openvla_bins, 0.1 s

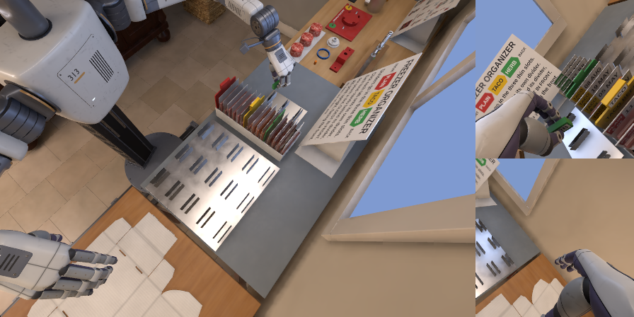R -288 172 404, -1 35 94, 93 35 -12, 96, tips 15 -12 123, 21 106 124, 4 106 125, -13 107 122, -28 104 102. L 159 -299 857, 11 30 95, -60 -74 30, 6, tips 15 -38 124, 23 -58 125, 6 -59 124, -10 -43 56, -22 -42 51. Base. Camera 906, 1 -35 -94

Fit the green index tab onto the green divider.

128 128 128 128 128 128 255 128 128 128 128 128 128 128 128 128 128 128 128 128 128 128 127 146 121 128 126 120 0 128 129 128 128 128 128 128 128 128 128 128 128 128 128 128 128 128 128
